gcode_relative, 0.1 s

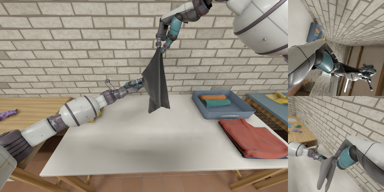R 659 -78 1390, 0 29 -96, 82 55 17, 0, tips 21 48 152, 25 70 154, 9 56 81. L 694 13 1209, -38 -63 68, -58 73 35, 0, tips 22 -48 152, 24 -71 154, 9 -56 81. Base. Head 0 38. Camera 176 0 1502, 79 0 -62, 0 -100 0

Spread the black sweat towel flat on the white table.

T1 G91 G1 X0.8 Y-2.6 Z-5.3 A2.1 B0.5 C-1.3 S0.0
T2 G91 G1 X0.2 Y4.7 Z-0.9 A2.0 B-2.1 C1.7 S0.0
